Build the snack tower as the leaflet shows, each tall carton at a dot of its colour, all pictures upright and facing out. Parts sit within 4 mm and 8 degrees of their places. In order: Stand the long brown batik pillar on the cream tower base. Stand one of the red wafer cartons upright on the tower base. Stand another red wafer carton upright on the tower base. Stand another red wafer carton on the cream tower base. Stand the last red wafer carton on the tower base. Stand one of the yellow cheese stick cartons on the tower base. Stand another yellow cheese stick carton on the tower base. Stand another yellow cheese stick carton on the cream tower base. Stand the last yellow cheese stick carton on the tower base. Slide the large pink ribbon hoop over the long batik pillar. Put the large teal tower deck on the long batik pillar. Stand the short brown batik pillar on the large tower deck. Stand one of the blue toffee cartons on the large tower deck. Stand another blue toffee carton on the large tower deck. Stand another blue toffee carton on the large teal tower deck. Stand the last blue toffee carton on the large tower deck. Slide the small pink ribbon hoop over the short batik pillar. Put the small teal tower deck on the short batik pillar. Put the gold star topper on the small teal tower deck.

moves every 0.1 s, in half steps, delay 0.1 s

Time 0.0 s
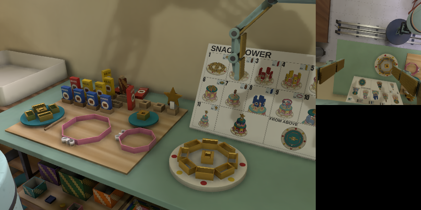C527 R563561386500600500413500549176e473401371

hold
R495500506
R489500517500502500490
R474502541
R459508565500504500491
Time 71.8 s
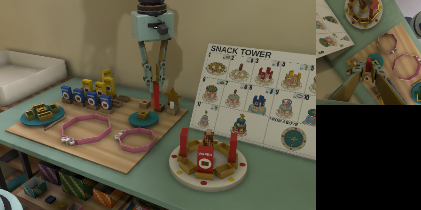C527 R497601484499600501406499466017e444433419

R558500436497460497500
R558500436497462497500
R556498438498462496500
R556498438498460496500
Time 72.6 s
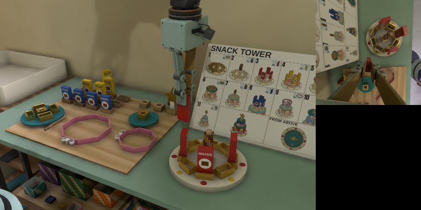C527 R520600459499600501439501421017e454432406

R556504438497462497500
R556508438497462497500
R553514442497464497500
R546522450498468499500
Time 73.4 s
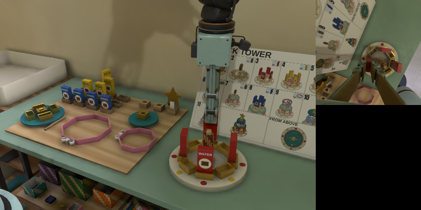C527 R537606440500600500476500403017e466436399

hold
hold
R500504500
R500510500
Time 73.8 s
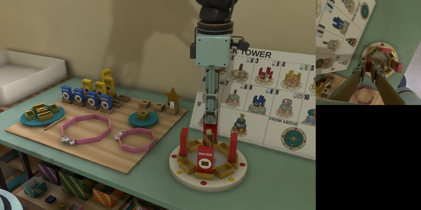C527 R536606440500600500476500403017e466436399

R500516500
R500520500
R500524500
R501526498
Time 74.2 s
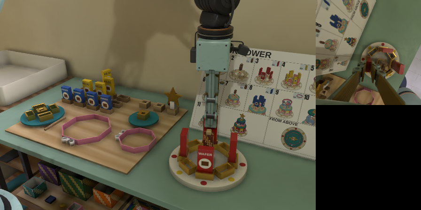C527 R536610440500600499476499403017e468437400

R501522498
R498516499
R498508499
hold
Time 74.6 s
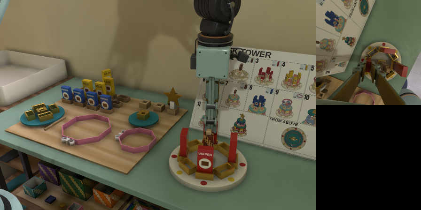C527 R537613440500600500476500403017e470439402

hold
R500504500500502500511
hold
hold
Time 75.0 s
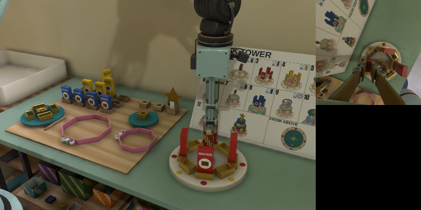C527 R537613440500600500475500403017e470439402

R498504499500500500500
hold
hold
R499492502
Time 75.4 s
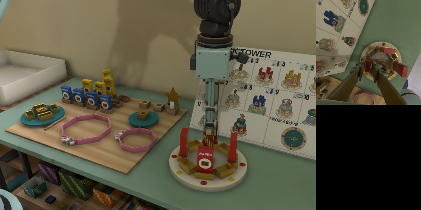C527 R536614440500600500475500403028e471439402

R500480500
R497456503
R492430509
R471422526500502500500
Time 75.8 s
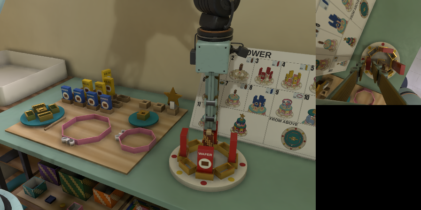C527 R536608440500600500475500403028e468437400

R445440548499504502500
R424466564499506502500
R415482572499506502500
R413492574500506503500
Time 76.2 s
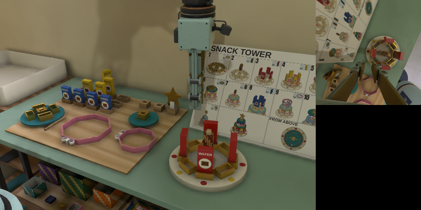C527 R524597450501600500472500404028e456431400

R414500577500504503500
R412504575502504504503
R409504576503506503503
R412504575503506503500
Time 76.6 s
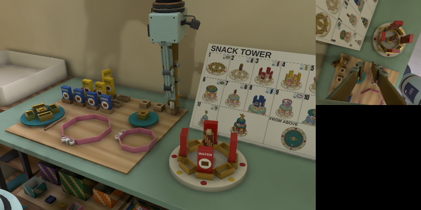C527 R507596465501600499468499405031e446430406

R412502575503506503500
R412504575503506505500
R411504574503506505500
R412504575503504505500
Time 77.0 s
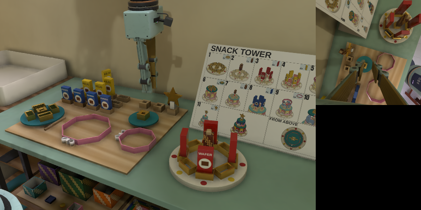C527 R489597481502600499464500407031e438429413

R412504575502506504500
R412504575502506504500
R411504577505506504500
R412504575505504504500
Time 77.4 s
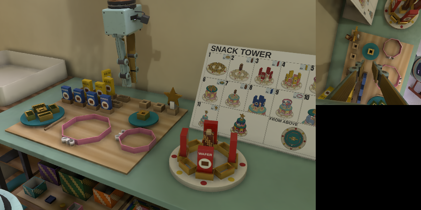C527 R471597496502600498460499408031e431431421

R412504575503506505500
R411504577502506504503
R411504574502506504503
R412504575503504503503
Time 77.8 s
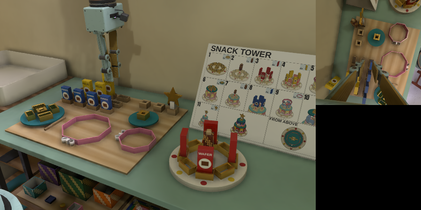C527 R454598511502600499456499410031e423433429

R415506572503506503500
R415508572505506504500
R420510569503504505500
R428516562502504504500
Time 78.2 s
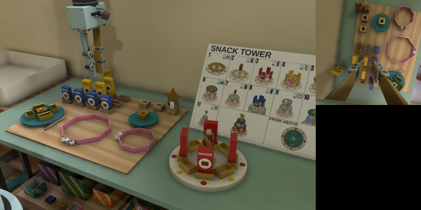C527 R436599526502600499453500412034e416436438

R438522553503504503500
R457528537
R479528519
R492520506
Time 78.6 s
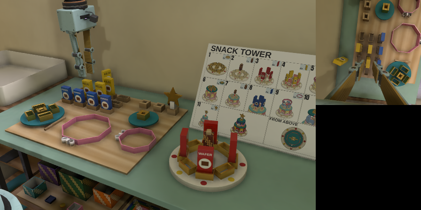C527 R425603535501600499451500413034e410441447

R500510500
hold
hold
hold
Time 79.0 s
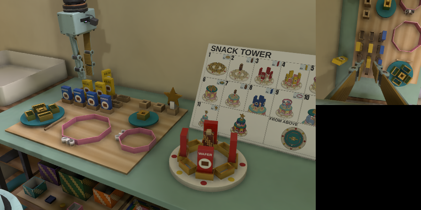C527 R425605536500600500451500413034e410442448

R498510499
R498522499
R497536500
R499540502500500500487
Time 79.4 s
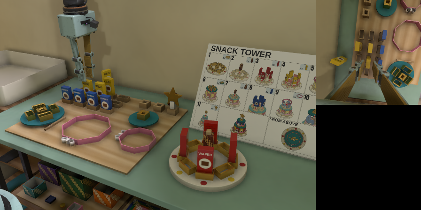C527 R425608535500600500451500413034e411443449

R500534500
R501522498
R501510498
hold
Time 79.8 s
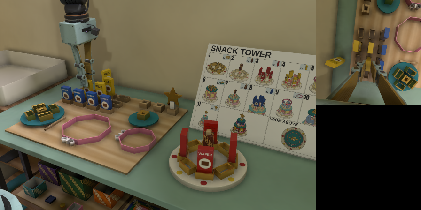C527 R425614535500600500451500413021e411446453

hold
R500498500500500500492
hold
hold
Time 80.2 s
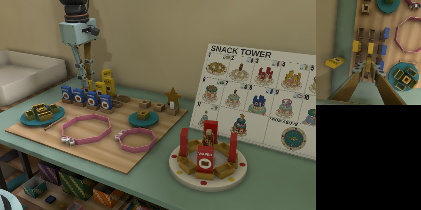C527 R425614535500600500451500413017e411446453

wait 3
R500486500
R500468500
R498436499
R500414500
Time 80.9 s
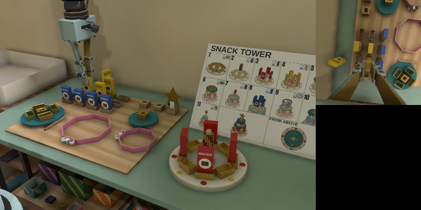C527 R425610535500600500451500413017e411444451

R504394495499502502500
R512394489499506502500
R531416469497518500500
R551444451497530500500
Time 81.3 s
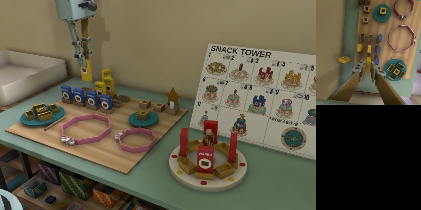C527 R426589534500600501449501414017e410437440

R565474440497538500500
R568488437497540500500
R566500435498540499500
R566506435497540497500
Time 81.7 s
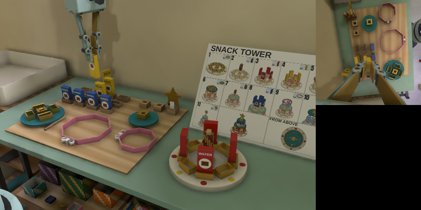C527 R439584522499600501428500431017e414431429

R566510435497540497500
R565512437497540497500
R566512435497540497500
R566512435497540497500
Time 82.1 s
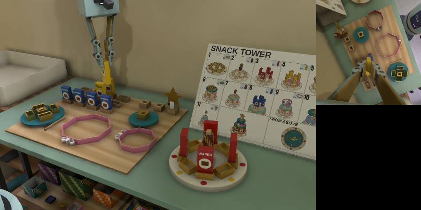C527 R452586508499600501411500454017e419429421

R566512435497538497500
R565510437497538497500
R566512435497540497500
R566512435497540497500
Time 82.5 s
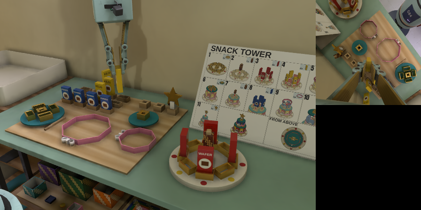C527 R465588495499600501402499480017e424427415

R566512435497540497500
R565510437497540497500
R566510435497540497500
R566512435497538497500
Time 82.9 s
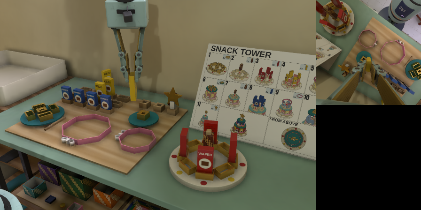C527 R479590482498600501400498509017e430426410

R566512435497538497500
R565512437497540497500
R565512437497540497500
R566512435497540497500
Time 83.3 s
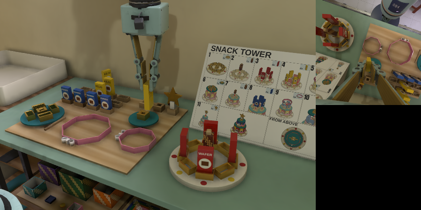C527 R492593469498600501407498536017e436426405

R566512435495538496500
R565512437495538496500
R565512437495540496500
R568514437497540497500
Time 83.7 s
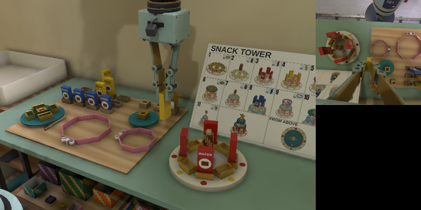C527 R505595456498600501420498560017e443427400

R566518438498540496500
R564522438497538497500
R556528445497534497500
R547532456497528497500
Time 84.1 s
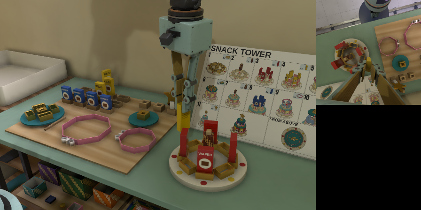C527 R518599443498600501440498580017e451429397

R529532474
R513526487497506495500
R501516498
hold
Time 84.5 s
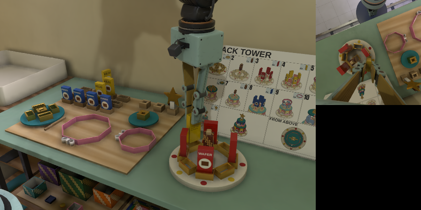C527 R523604438499600500449500586017e458431396

R499500502500500500500
hold
hold
R500504500
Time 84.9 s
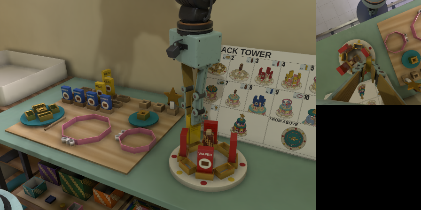C527 R523605438500600500449500586017e457431397

R500510500
R500516500
R500520500501500498500
R500524500
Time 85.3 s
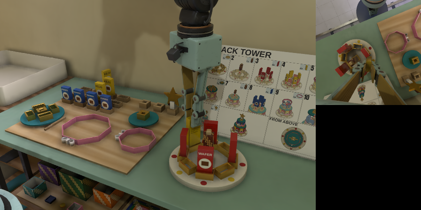C527 R523607438500600500449500586017e459432398

R501524498
R501522498
R501516498
R500510500
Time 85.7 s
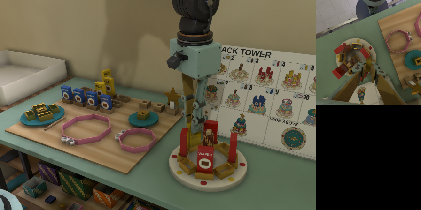C527 R523612438500600501449499586017e462434399

hold
hold
R500504500500500500511
hold
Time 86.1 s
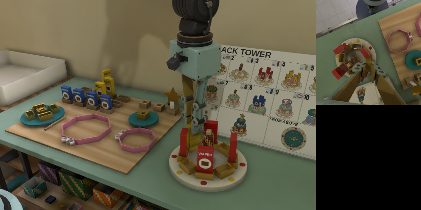C527 R523612438500600501449500586017e462434400

hold
hold
R500490500
R500478500
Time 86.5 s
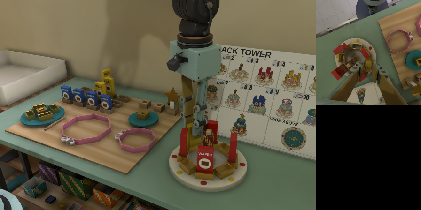C527 R523613438500600501449500586028e462434400

R497452503
R492428509500502500500
R479420529500508500500
R456436557499518502500
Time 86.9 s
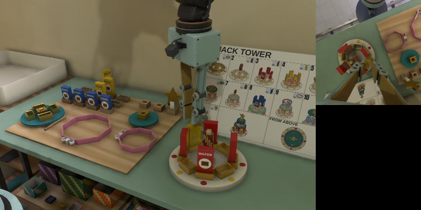C527 R522601439501600501450500586028e456431396

R440462583499524502500
R429482592499526502500
R428496594500528503500
R427504595502528504500
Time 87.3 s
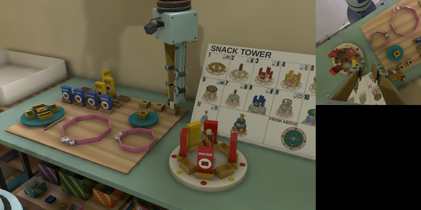C527 R510594455502600499465501594028e445427399

R428506594503528503503
R427506595503528503500
R427508595505528504500
R427508595505526504500
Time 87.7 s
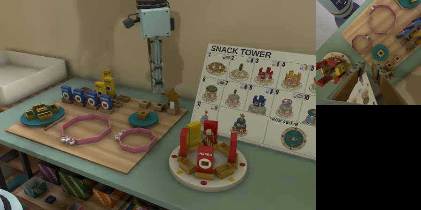C527 R496595474502600498484502599031e440429409

R427506595505526504500
R427508595505528504500
R428508594505528504500
R427506595505528504500
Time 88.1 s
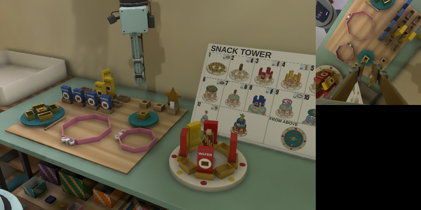C527 R481596494502600499504501600031e435431419

R426508597505528504500
R427508595503528503500
R427508595503526503500
R428508594505526504500
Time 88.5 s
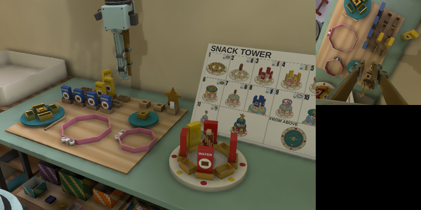C527 R467597513501600498524501597031e430435431

R430510588505526504503
R434514586503526503500
R440518580503522503500
R448524569503518503500
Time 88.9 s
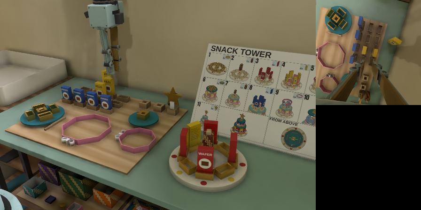C527 R453599531501600498541501591034e424440442

R463528548506514502500
R481530526
R494520508
R500512503503500503500
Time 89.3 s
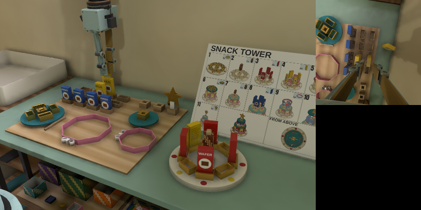C527 R446604539501600499548500588034e421445451

R500502500
hold
hold
R500508500
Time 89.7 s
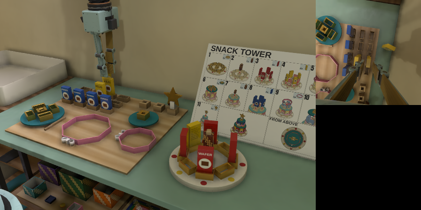C527 R446605539500600500548500588034e422446451

R500518500
R500530500
R501536498500500500487
R500532500
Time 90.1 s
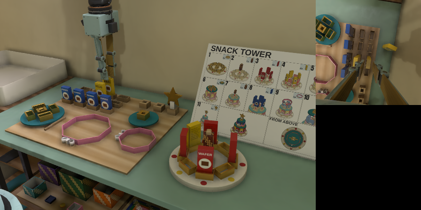C527 R446609539500600500548500588034e422447453

R500520500
R500508500
hold
hold
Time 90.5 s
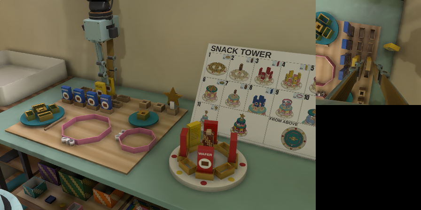C527 R446613539500600500548500588033e423449455

R500498500500500500484
hold
hold
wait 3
R500486500
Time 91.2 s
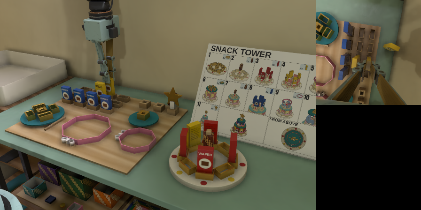C527 R446613539500600500548500588017e423449455

R500466500
R500434500
R501412498
R502394494
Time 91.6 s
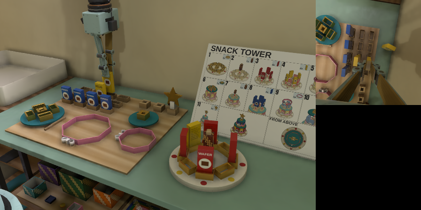C527 R446604539500600501548499588017e422446451

R509392486497502500500
R523406459497506500500
R542430431497510500500
R554456410499510502500
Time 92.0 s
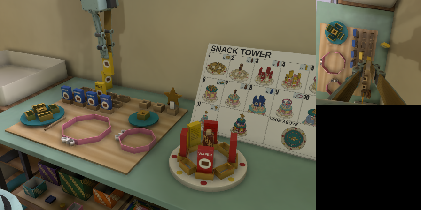C527 R449583534500600501550499586017e420437439

R556472401499512502500
R558484398497512500500
R559490396496512499500
R561494397494512498500
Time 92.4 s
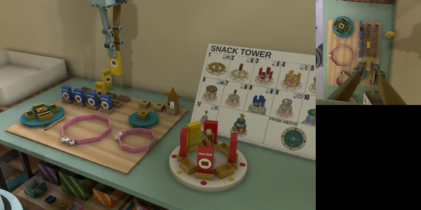C527 R461577514499600503557498582017e422430422

R560496396494514498500
R560496396494514498500
R560496396496512499500
R560494396496512499500
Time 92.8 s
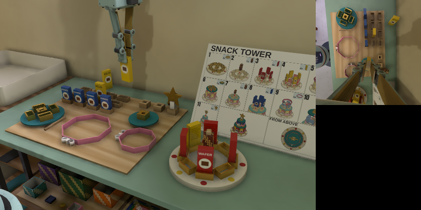C527 R473576493499600502565499576017e425425409

R560494396496512499500
R560496396494512498500
R561496397494514498500
R560496396494514498500
